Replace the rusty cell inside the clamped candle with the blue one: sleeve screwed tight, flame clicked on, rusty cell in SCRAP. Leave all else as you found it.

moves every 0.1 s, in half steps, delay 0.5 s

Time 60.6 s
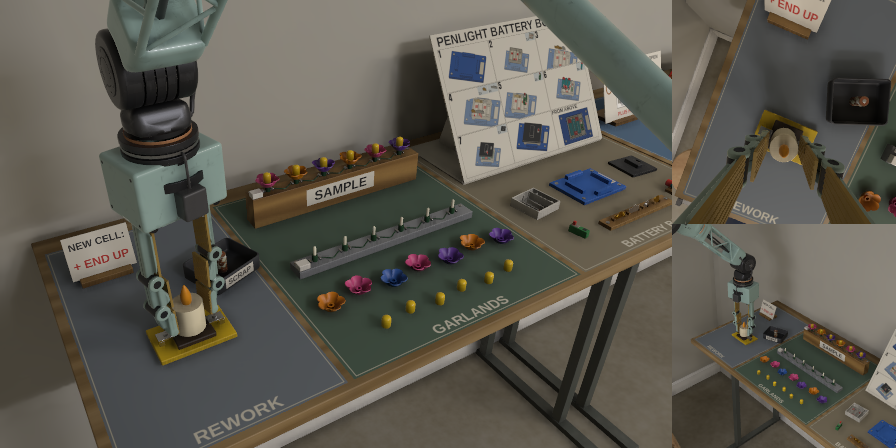C534 R448640411500600500570500571053e499482335

R500500500500414500500
R500500500500414500500
R500500500500416500500
R500500500500418500500
R500500500500416500500
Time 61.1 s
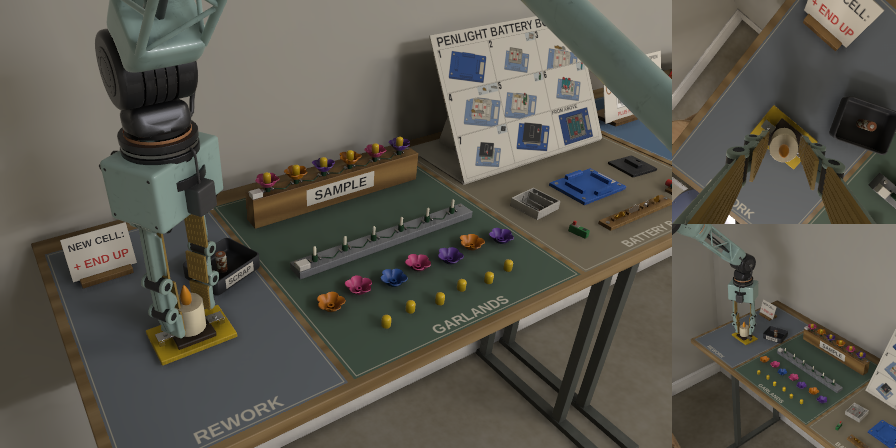C534 R448640411500600500531500595052e499482335

R500500500500416500500
R498500501500416500500
R498500501500416500500
R500500500500416500500
R502500499500416500500
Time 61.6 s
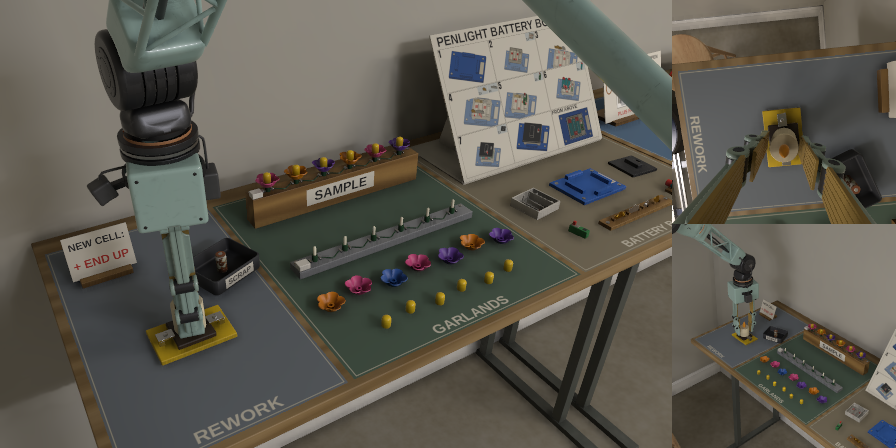C534 R448640411500600500463500593052e499482334

R500500500500416500500
R500500500500416500500
R500500500500416500500
R500500500500418500500
R500500500500418500500
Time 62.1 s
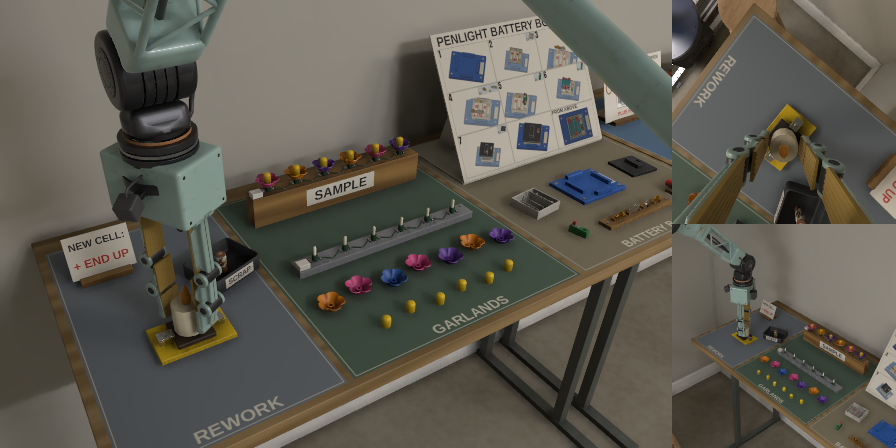C534 R448640411500600500405500532052e499482334

R500500500500416500500
R500498500500416500500
R500500500500416500500
R500500500500416500500
R501500502500416500500
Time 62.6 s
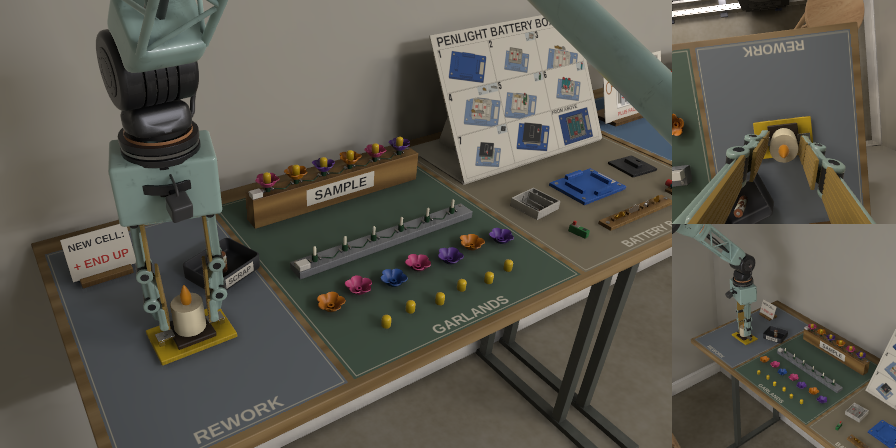C534 R448640411500600500407500465052e500482334

R501500502500416500500
R500500500500416500500
R499500498500416500500
R500500500502416499500
R500500500502418499500
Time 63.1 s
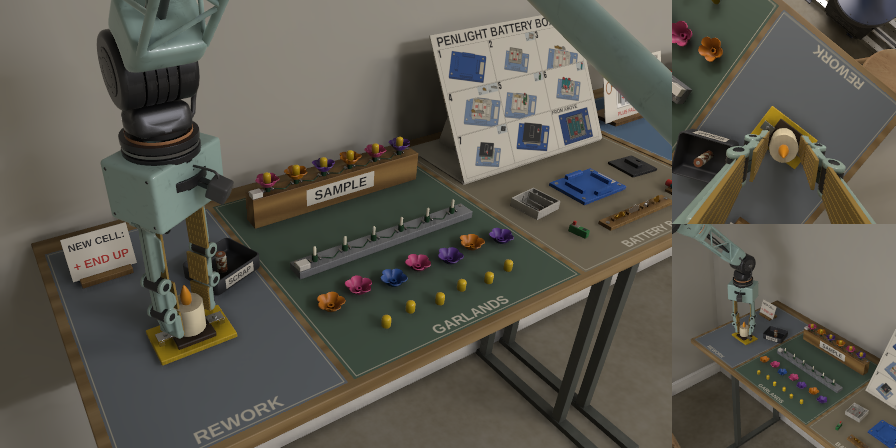C534 R448640411500600500465500406052e500482335

R500500500500444500500
hold
hold
R500500500500500500477
hold
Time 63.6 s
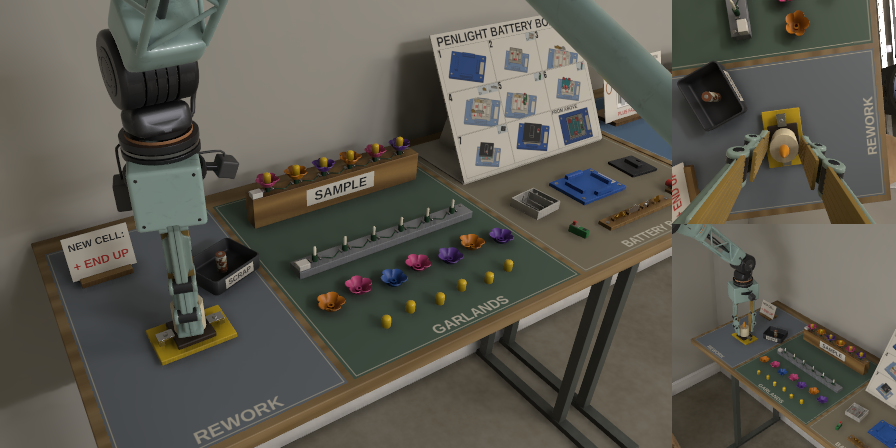C534 R448640411500600500534500406052e500482334

hold
hold
hold
hold
hold
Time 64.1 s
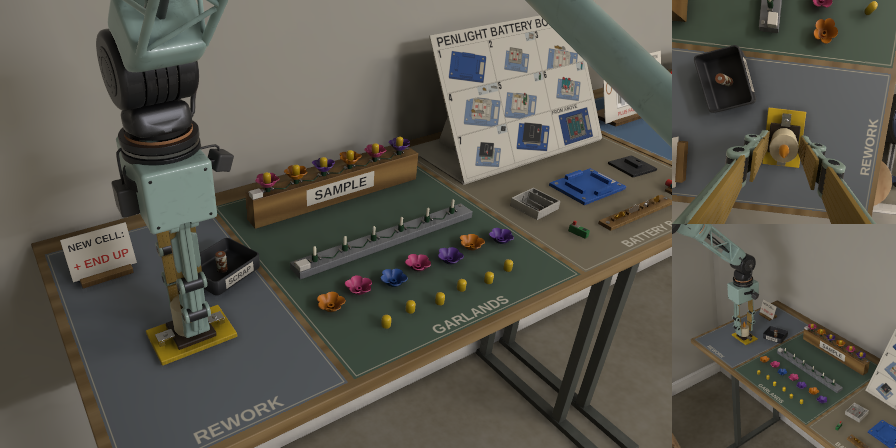C534 R448640411500600500550500413052e500482334

hold
R500500500500536500500
R500500500500570500500
R500500500500584500500
R500500500500584500500
R500500500500584500500
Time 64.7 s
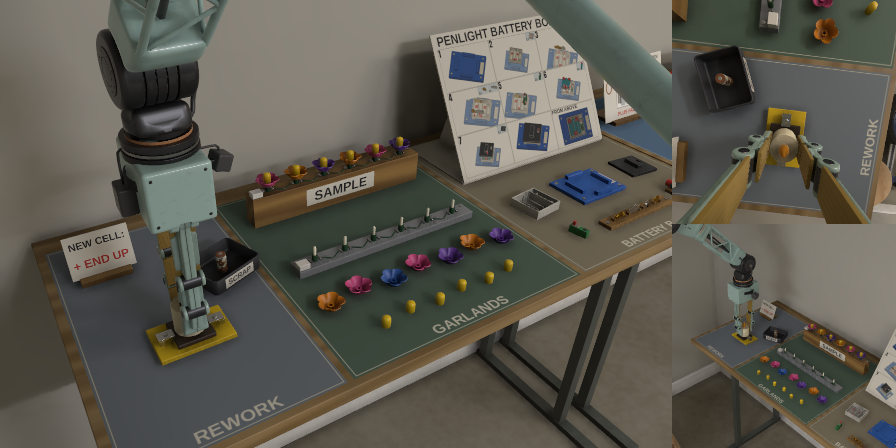C534 R448640411500600500550500413042e500482334

R500500500500584500500
R500500500500584500500
R500500500500584500500
R500500500500584500500
R500500500500584500500
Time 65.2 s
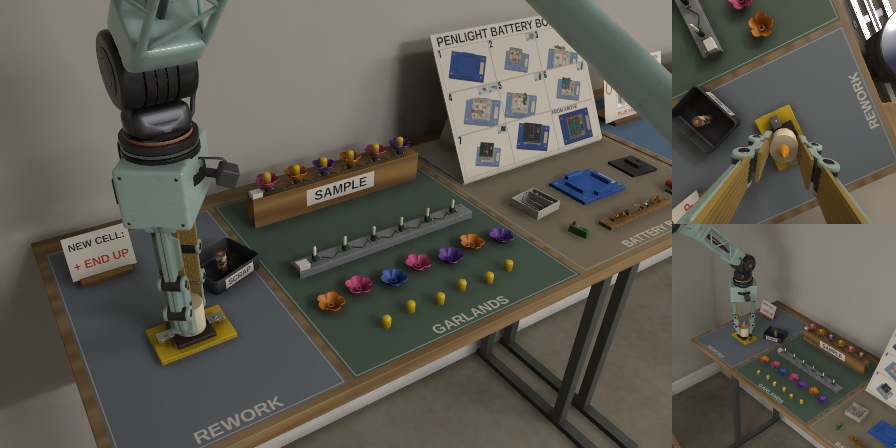C534 R448640411500600500488500401042e499482334

R500500500500584500500
R500500500500584500500
R500500500500584500500
R500500500500584500500
R500500500500584500500
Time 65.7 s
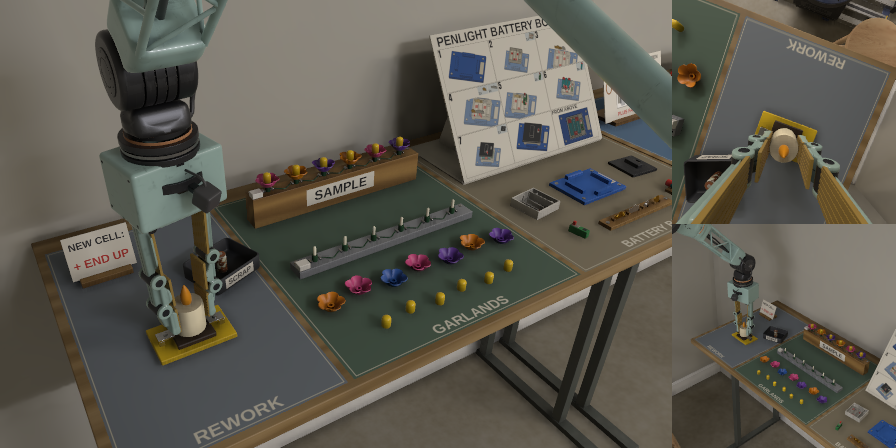C534 R448640411500600500418500443042e499482334

R500500500500584500500
R500500500500584500500
R500500500500584500500
R500500500500584500500
R500500500500584500500
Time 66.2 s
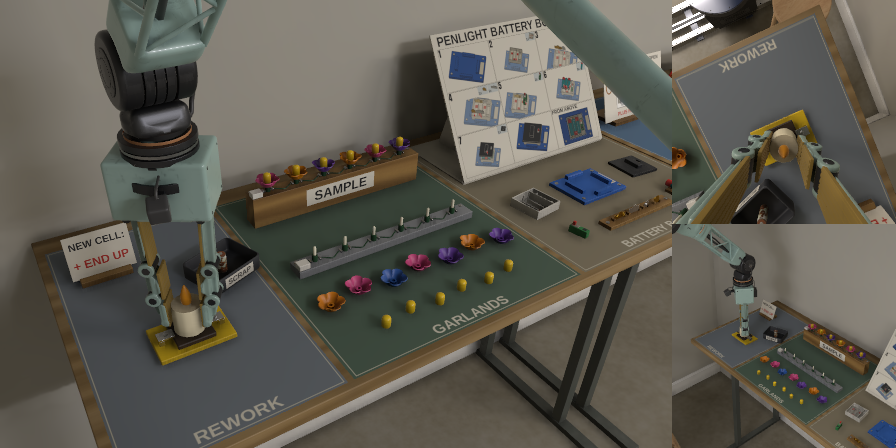C534 R448640411500600500400500509042e499482334

R500500500500584500500
R500500500500584500500
R500500500500584500500
R500500500500584500500
R500500500500584500500
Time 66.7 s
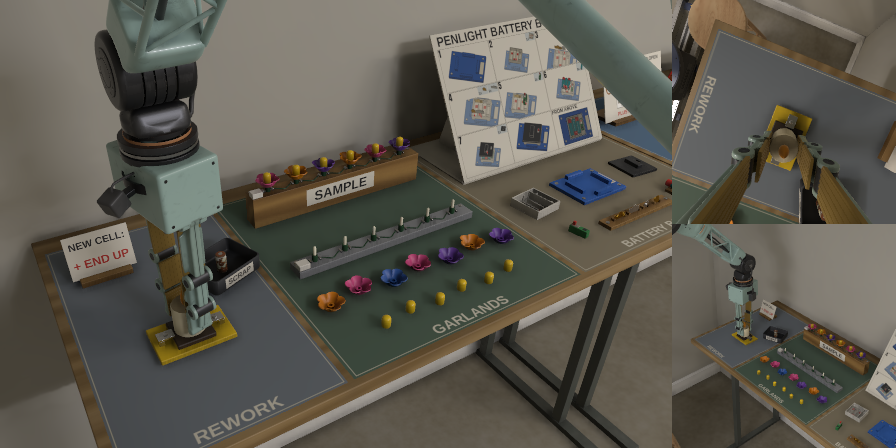C534 R448640411500600500441500581042e499482335

R500500500500584500500
R500500500500584500500
R500500500500584500500
R500500500500568500511
R500500500500536500500
